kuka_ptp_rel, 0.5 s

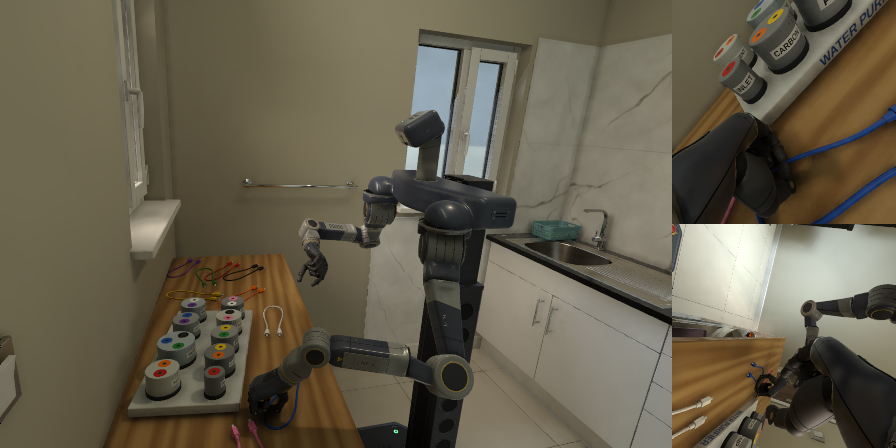R joints 100 54 -96 115 116 -78 -142, 344 -165 979, 61 58 -54, -69 72 0, 25, tips 15 19 124, 15 74 125, 6 43 74, -10 40 66, -22 39 60. L joints 67 36 -81 91 40 -59 -6, 515 232 816, 1 -1 -100, -93 36 -1, 0, tips 18 -38 106, 19 -53 107, 6 -43 71, -10 -40 63, -21 -39 57. Torso joints 598. Base. Camera 594 1002 1504, -27 -93 -26, -96 26 6

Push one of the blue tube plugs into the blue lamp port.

R: PTP_REL {A1 0.20, A2 -0.14, A3 -0.28, A4 -0.10, A5 -0.14, A6 -0.02, A7 -0.28}
R: GRIP(24.8)
L: PTP_REL {A1 -1.17, A2 5.02, A3 2.01, A4 4.18, A5 4.52, A6 -4.89, A7 0.08}
L: GRIP(0.5)
L: SET_thumb({thumb_x 0.2, thumb_y -1.7, thumb_z -0.7})
L: SET_index({index_x 0.1, index_y 0.7, index_z -1.5})
L: SET_middle({middle_x 0.1, middle_y -0.2, middle_z -3.9})
L: SET_ring({ring_x 0.1, ring_y 0.1, ring_z -2.5})
L: SET_little({little_x 0.0, little_y -0.1, little_z -3.0})
SET_torso({t1 1.6})
